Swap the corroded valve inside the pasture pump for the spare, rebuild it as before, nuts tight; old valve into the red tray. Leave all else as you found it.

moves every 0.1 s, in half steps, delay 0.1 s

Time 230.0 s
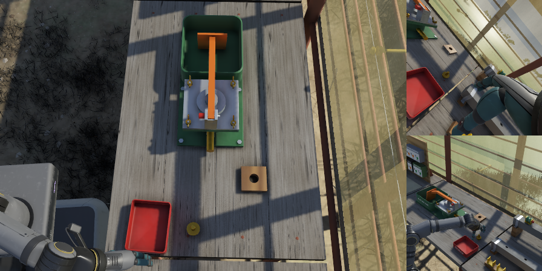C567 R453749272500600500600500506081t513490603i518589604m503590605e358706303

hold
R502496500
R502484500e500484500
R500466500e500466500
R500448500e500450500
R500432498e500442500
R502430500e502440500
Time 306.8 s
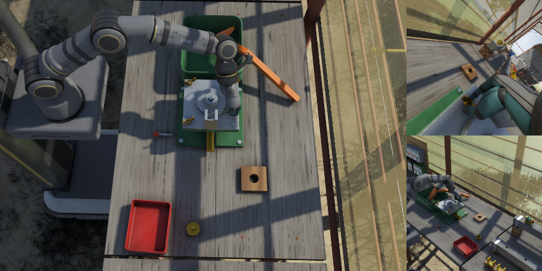C567 R522777387500600500518500402007t513525605i513551606m505537556e439708409

R500496498t501498500i500503500
R500478498t501495500i500507500m500500501
R497454496t500496500i499508500m500500502
R487430495500502500500i500505500
R469416490500504500500i500501500m500500502
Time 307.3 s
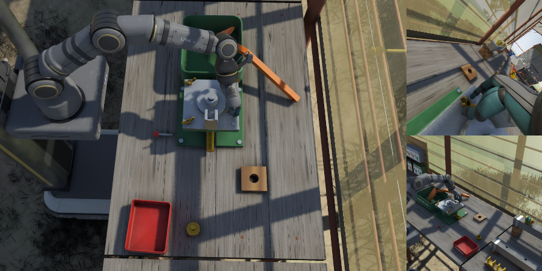C567 R522773387500600500518500402015t513520605i513559606m505537557e438706409

R439408482500508500500m500500502
R411410473500510500500
R385426467500514500500m500500502
R372452461500516500500m500500502
R372500463500516502500m500500502
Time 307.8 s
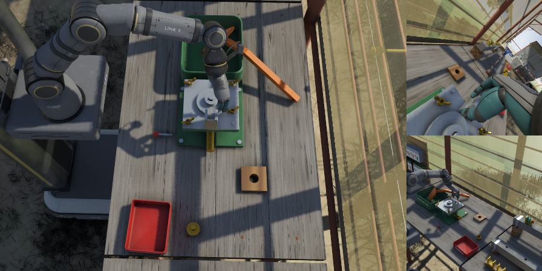C567 R511759384501600500514500401016t513519605i513559606m505537559e427694408

R381546465500516502500m500500502
R405582473500514502500m500500502
R430596480
R459592488500508502500
R478576494
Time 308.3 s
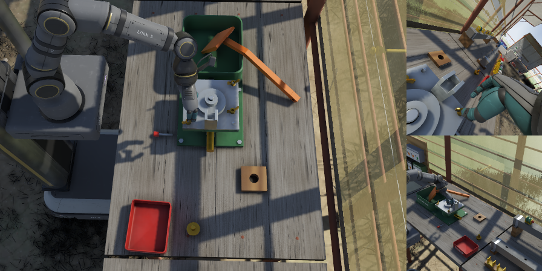C567 R490765378501600500504500400016t513519605i513559606m505536562e415685406

R491552498
R498528498500500500500
hold
hold
hold
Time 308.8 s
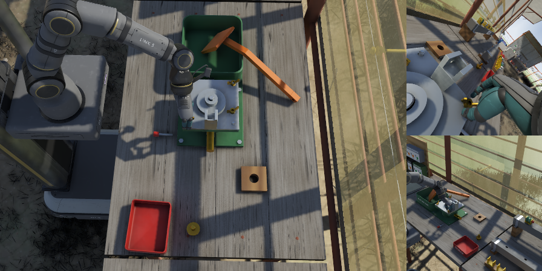C567 R487775377500600500502500400016t513519605i513559606m505536562e417687407

hold
Rt500506500i500493500
hold
Rt500506500i500493500
Rt500505500i501493500
Rt500503500i501493500
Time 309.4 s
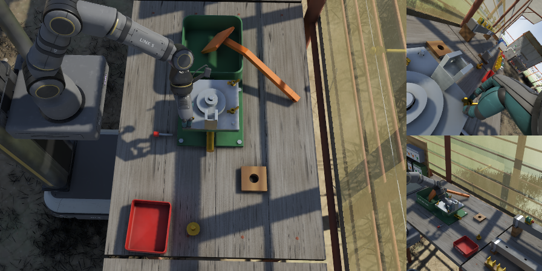C567 R487776377500600500503500400006t513525605i513551606m505536562e417687407

Rt500502499i501496499
Rt500506498i501493497m500500499
Rt501511497i501490496m500500497
Rt501514496i501489496
Rt501513496m500500497
